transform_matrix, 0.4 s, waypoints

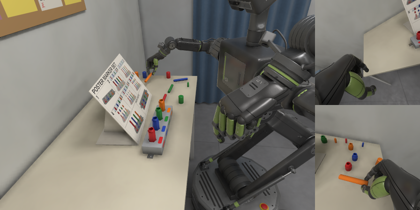R 373 -505 68, 26 31 -91, 76 -65 0, 3, tips 16 34 124, 16 61 125, 7 44 68, -10 40 60, -21 40 54. L 341 432 302, 0 -1 -100, -100 9 0, 26, tips 16 -18 124, 15 -76 125, 6 -44 74, -10 -40 66, -22 -39 60. Base. Camera 544 728 599, -13 -84 -53, -98 20 -8
right matrix: 0.591 0.762 0.264 0.373 0.696 -0.647 0.310 -0.505 0.408 0.001 -0.913 0.068; gripper: 0.003; thumb: 0.016 0.034 0.124; index: 0.016 0.061 0.125; middle: 0.007 0.044 0.068; ring: -0.010 0.040 0.060; little: -0.021 0.040 0.054
left matrix: -0.086 -0.996 -0.002 0.341 -0.996 0.086 -0.007 0.432 0.007 0.001 -1.000 0.302; gripper: 0.026; thumb: 0.016 -0.018 0.124; index: 0.015 -0.076 0.125; middle: 0.006 -0.044 0.074; ring: -0.010 -0.040 0.066; little: -0.022 -0.039 0.060
base: 0.000 0.000 0.000

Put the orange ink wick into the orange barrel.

right matrix: 0.493 0.865 0.089 0.376 0.853 -0.501 0.145 -0.449 0.170 0.004 -0.985 0.121; gripper: 0.000; thumb: 0.017 0.044 0.122; index: 0.017 0.052 0.123; middle: 0.007 0.045 0.064; ring: -0.010 0.042 0.058; little: -0.021 0.041 0.052
left matrix: -0.086 -0.996 -0.002 0.341 -0.996 0.086 -0.007 0.432 0.007 0.002 -1.000 0.302; thumb: 0.015 -0.018 0.124; index: 0.015 -0.076 0.126; ring: -0.010 -0.040 0.065; little: -0.021 -0.039 0.060
